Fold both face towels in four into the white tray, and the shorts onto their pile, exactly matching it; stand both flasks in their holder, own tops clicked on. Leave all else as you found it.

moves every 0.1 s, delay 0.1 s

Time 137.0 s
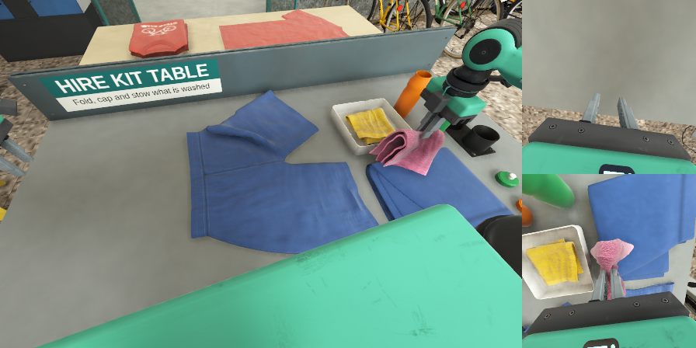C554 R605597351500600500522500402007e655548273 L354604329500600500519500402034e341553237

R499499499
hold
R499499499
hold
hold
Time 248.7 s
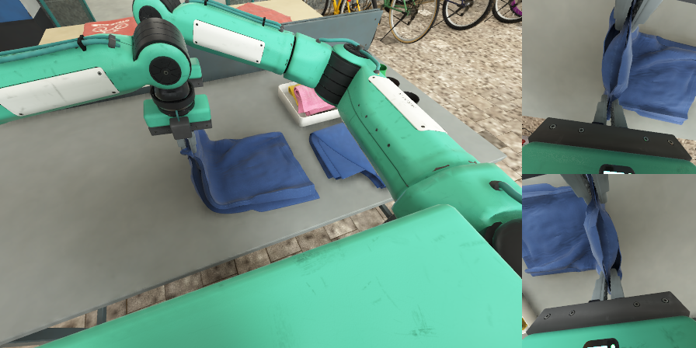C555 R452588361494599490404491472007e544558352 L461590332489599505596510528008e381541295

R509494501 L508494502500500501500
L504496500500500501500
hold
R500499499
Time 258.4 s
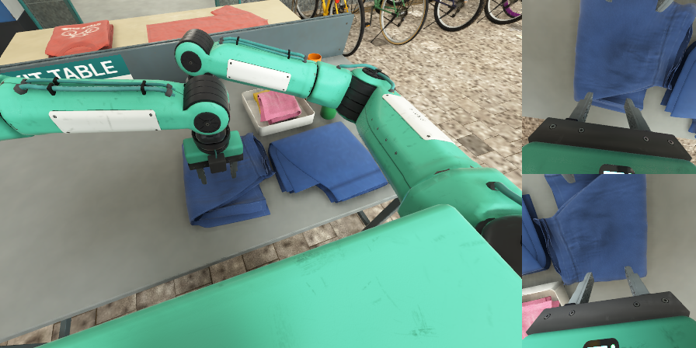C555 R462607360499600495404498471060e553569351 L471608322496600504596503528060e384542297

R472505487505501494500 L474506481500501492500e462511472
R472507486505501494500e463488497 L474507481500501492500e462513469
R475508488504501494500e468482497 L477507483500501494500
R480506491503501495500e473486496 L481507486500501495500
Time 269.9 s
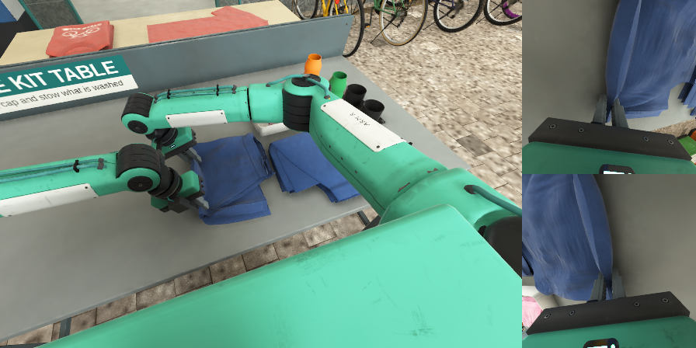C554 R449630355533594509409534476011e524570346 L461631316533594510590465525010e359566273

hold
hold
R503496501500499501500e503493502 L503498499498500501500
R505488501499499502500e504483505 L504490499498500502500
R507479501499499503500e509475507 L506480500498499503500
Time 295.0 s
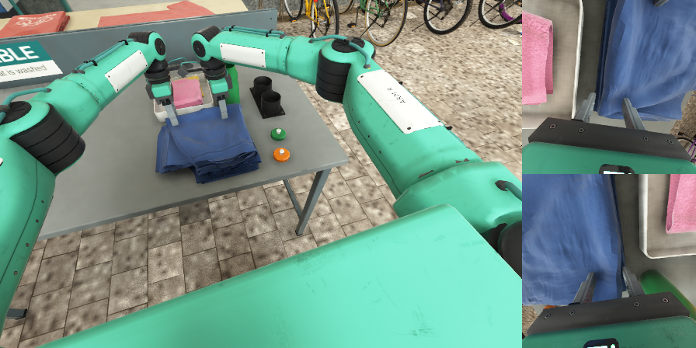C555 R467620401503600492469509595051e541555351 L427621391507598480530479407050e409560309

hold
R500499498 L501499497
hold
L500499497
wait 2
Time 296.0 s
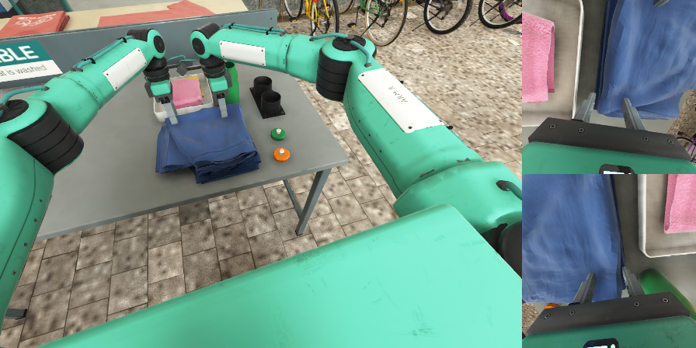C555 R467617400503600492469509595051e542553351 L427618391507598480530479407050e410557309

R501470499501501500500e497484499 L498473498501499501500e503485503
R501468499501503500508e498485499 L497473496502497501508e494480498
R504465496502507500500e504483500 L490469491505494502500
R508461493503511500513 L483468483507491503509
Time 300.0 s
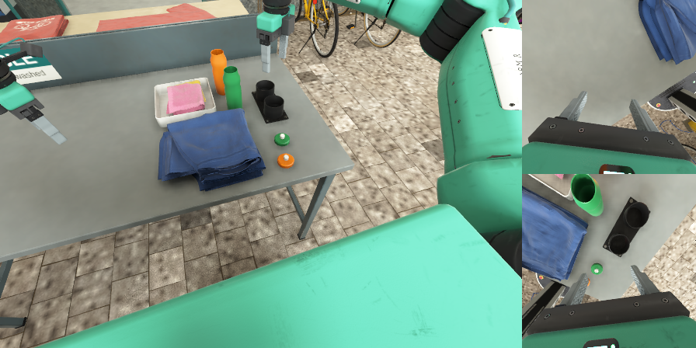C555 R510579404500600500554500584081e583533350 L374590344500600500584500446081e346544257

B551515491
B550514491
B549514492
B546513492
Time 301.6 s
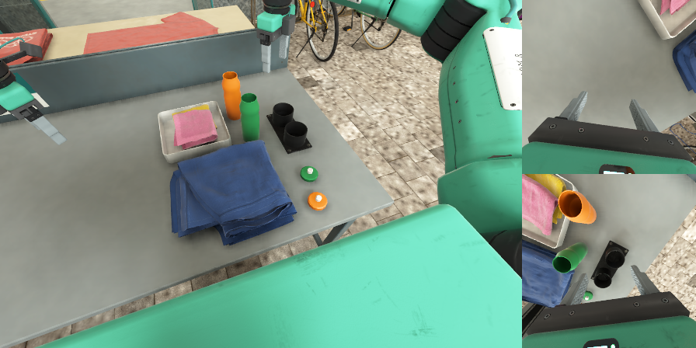C555 R510578403500600500554500584081e584532347 L375590343500600500584500446081e347544254

R487500502500508500500
R478501503500511500500
R474501504501514500503
R472502505501516500500
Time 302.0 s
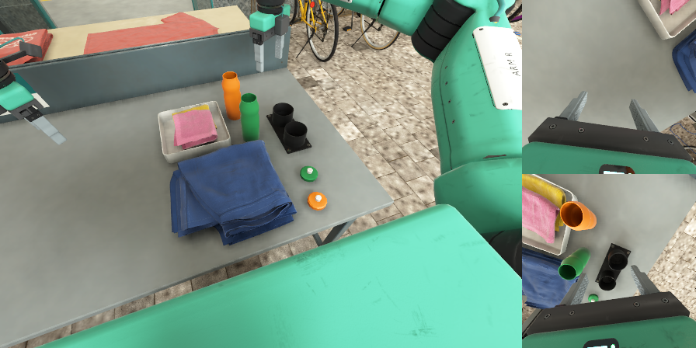C555 R503579405500600499565500576081e576532349 L375590343500600500584500446081e347544254

R473504505501516500500
R473505506500516501500 L501499499
R473506506500516501500e466500503
R473507506501515500500e465501502
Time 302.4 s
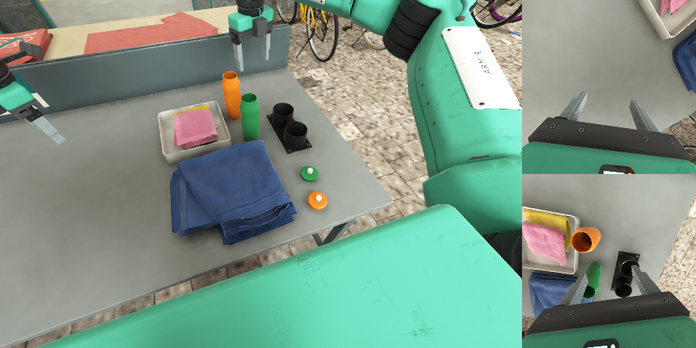C555 R491581408500600499581501559084e563533351 L375590343500600500584500446081e347544254

R474508506501515500500
R477511505501514500500
R481512505501511500500
R486510504501508500500
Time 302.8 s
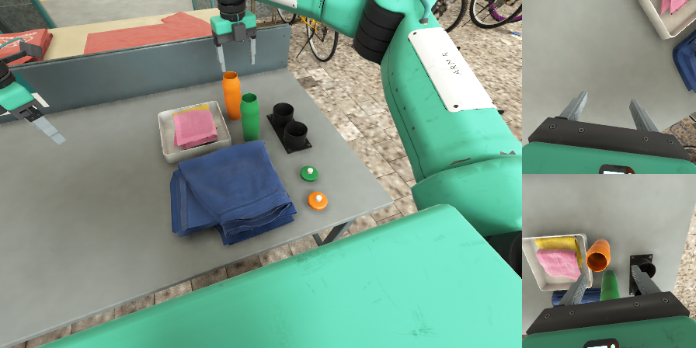C555 R480585410501600500592500540084e552535351 L375590343500600500584500446081e348544254

R491507503500506501500
R496503501500503501500
hold
hold
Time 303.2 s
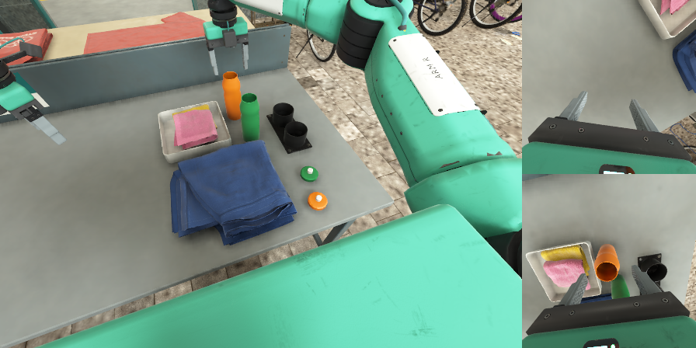C555 R476588412500600500594500533084e548537351 L375590343500600500584500446081e348544254

hold
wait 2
R503499499
hold
R502499500
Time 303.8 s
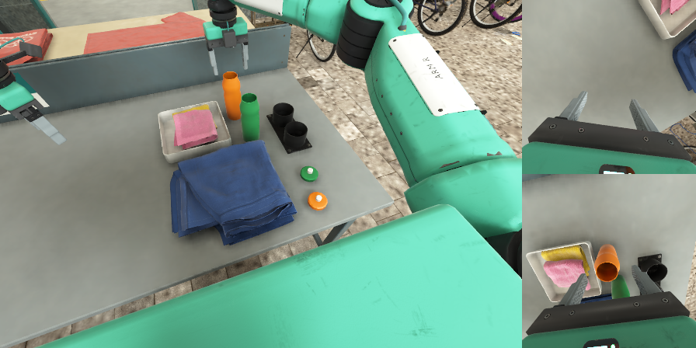C555 R477588412500600500594500533084e549537351 L375590343500600500584500446081e348544254

hold
hold
R500506497
R500513496
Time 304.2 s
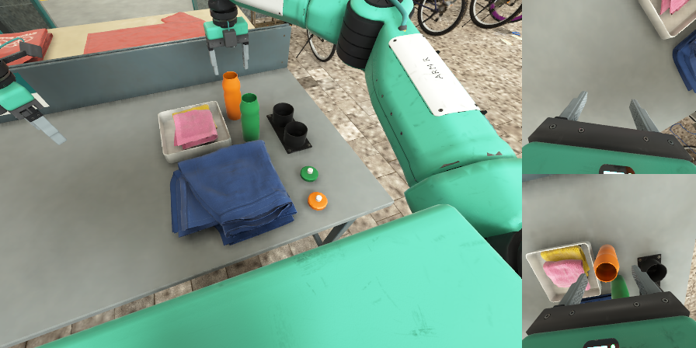C555 R477588412500600500594500533084e548537351 L375590343500600500584500446081e348544254

R500520497500501500500
R500524498
R500526498e496513501
R500526498e497512500
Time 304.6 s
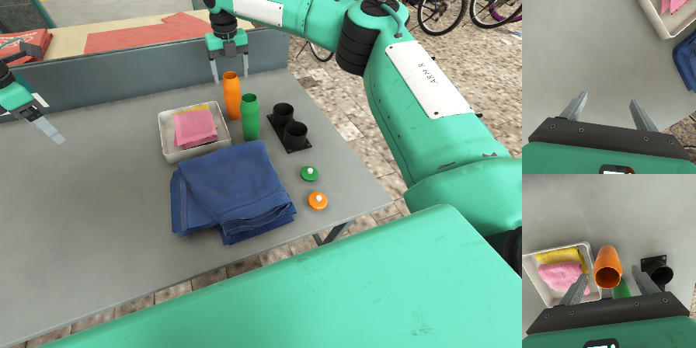C555 R476598411500600500595500533084e549542352 L375590343500600500584500446081e348544254

R501523498501500500500
R501520498
R501515499
R501510499
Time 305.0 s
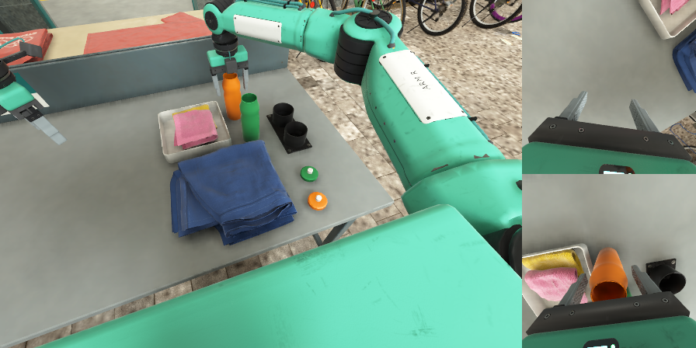C555 R476607411500600500595500533084e549546352 L375590343500600500584500446081e348544254

hold
hold
hold
R501499499
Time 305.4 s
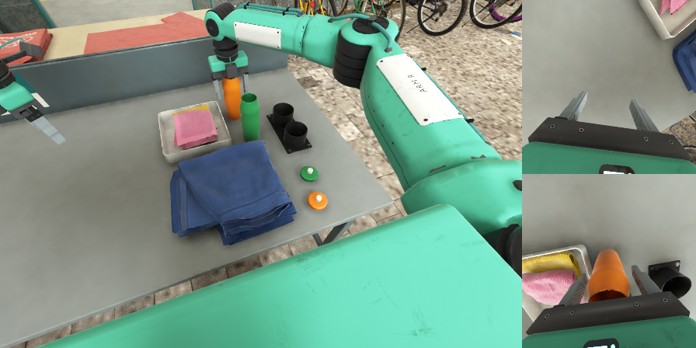C555 R476609411500600500595500533084e549547352 L375590343500600500584500446081e348544254

R501499499500500500497
hold
R501499499500500500497
hold
R502499499500500500497
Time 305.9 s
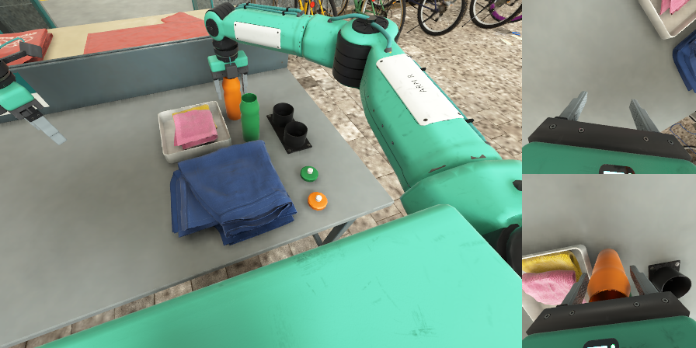C555 R476609411500600500595499533077e549547352 L375590343500600500584500446081e348544254

hold
R502499499500500500497
R501499499
R501499499500500501497
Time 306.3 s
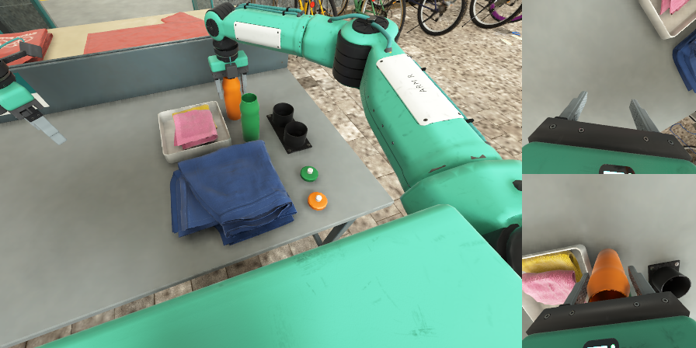C555 R476609411501600500595499533071e549547352 L375590343500600500584500446081e348544254

hold
R501499500500500500497
R501499499
R501499499500500500497
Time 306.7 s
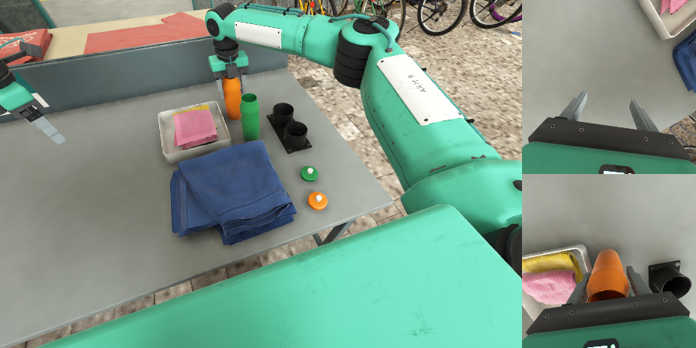C555 R476609411500600500595500533065e549547352 L375590343500600500584500446081e348544254

hold
R501499499500500500497
hold
R501499499500500500497
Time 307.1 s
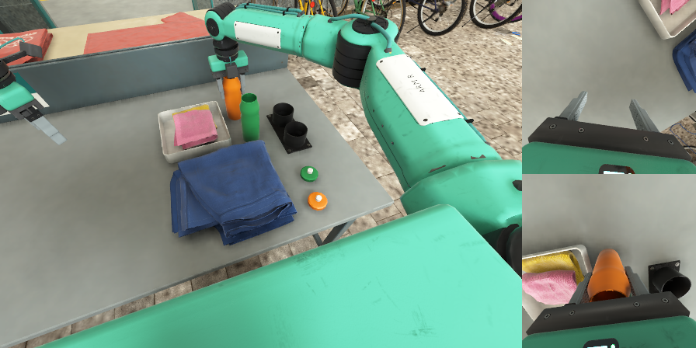C555 R476609411500600500595500533059e549547352 L375590343500600500584500446081e348544254

hold
hold
hold
R502490499
R502480499
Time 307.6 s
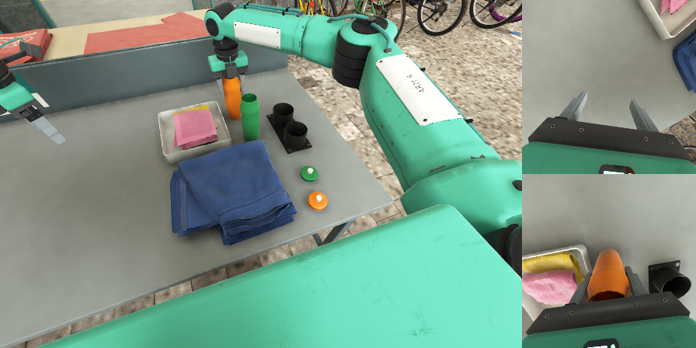C555 R476609411500600500595500533059e549547352 L375590343500600500584500446081e348544254

R503472499
R506470499e501484498
R514470500
R523474499
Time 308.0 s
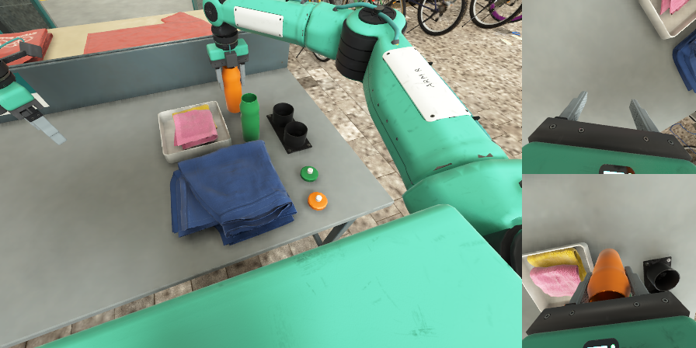C555 R477598411500600500595500533059e551540352 L375590343500600500584500446081e348544254

R532481497500500501500
R538486497
R538492496
R535497494
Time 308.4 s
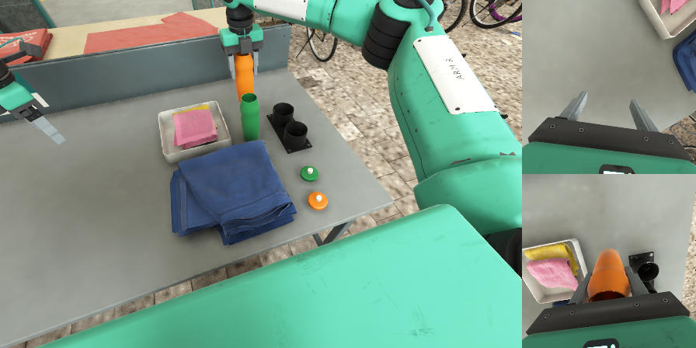C555 R491590410499600501595500533059e566537351 L375589343500600500584500446081e347544254

R533500492e530499496
R534500491e530498495
R535500490e531500494
R535500489e531502493
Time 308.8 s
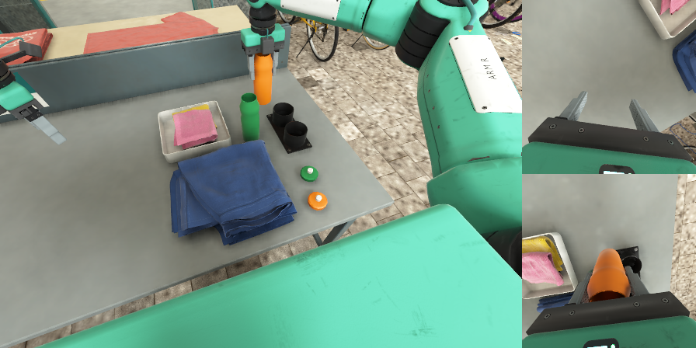C555 R505590407499600501594500533059e581536349 L375589343500600500584500446081e348544254

R532501489e527501493
R527501490e523501493
R520501492e516503495
R514500494
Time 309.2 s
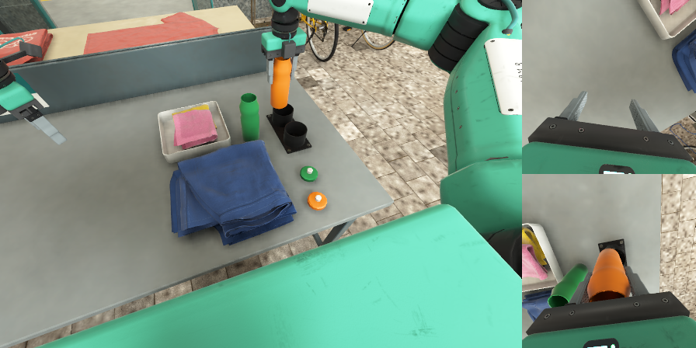C555 R517591403499600501594500533059e593537345 L375590343500600500584500446081e347544254

R508500496
hold
hold
hold
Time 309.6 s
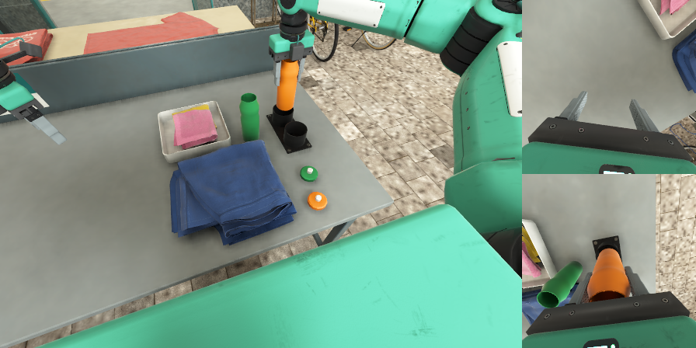C555 R520592402500600501594500533059e595537345 L375589343500600500584500446081e347544254

hold
hold
R500499499
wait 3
R499501499
R497504500499500500500
R498508500
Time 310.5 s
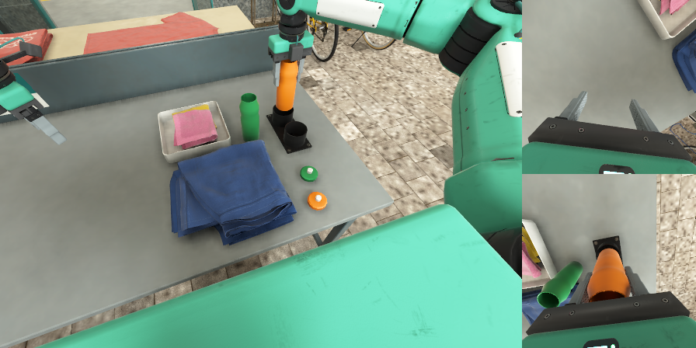C555 R519593402500600500594500533059e594538345 L375589343500600500584500446081e347544254

R499512499
R500516499
R500518499
R500518499
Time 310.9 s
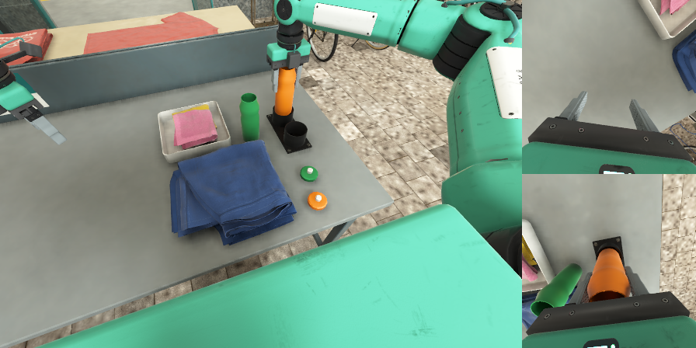C555 R519599403500600500594500533059e593541346 L375589343500600500584500446081e347544254

R501516498
R501512499
R501509499
R500505499
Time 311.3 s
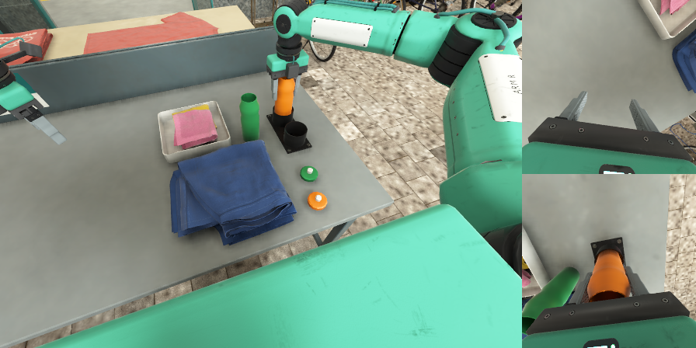C555 R519605402500600500595500533059e593544346 L375589343500600500584500446081e347544254

hold
hold
R501498499
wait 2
R500499499
R500501499
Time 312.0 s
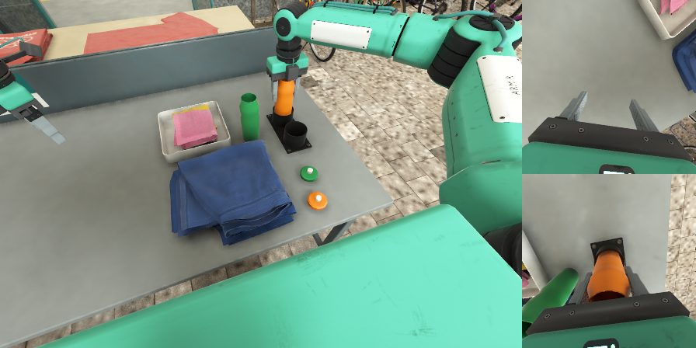C555 R519606402500600500595500533059e593544346 L375589343500600500584500446081e347544254

R501502499
R501502499e497499501
R501502499
R500502499
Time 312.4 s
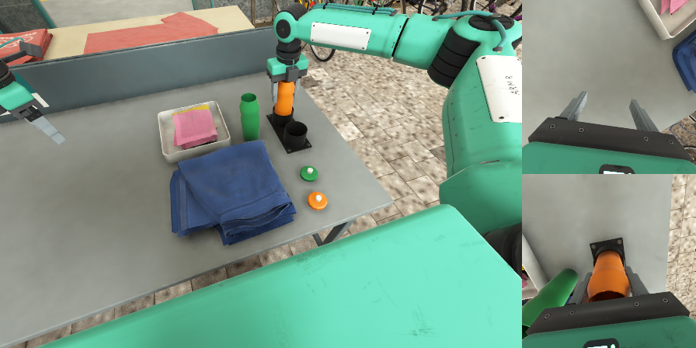C555 R519607402500600500595500533059e593544346 L375589343500600500584500446081e347544254

R500502499
R500502499
R501503499500500499500
R500499499500500500500
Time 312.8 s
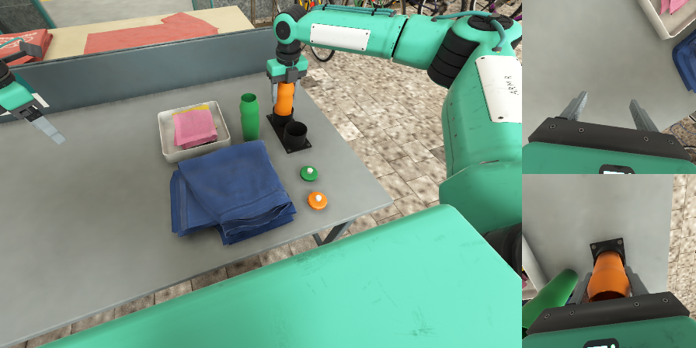C555 R519608403500600500595500533059e593544346 L375589343500600500584500446081e347544254

hold
hold
R501499499
hold
hold
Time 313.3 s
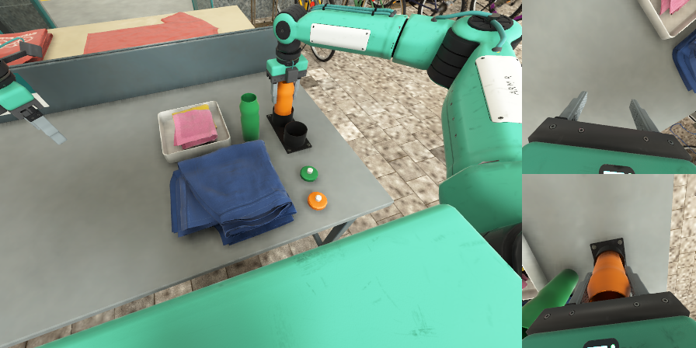C555 R519608403500600500595500533059e593544346 L375589343500600500584500446081e347544254

R501499499500500499523
hold
hold
hold
hold
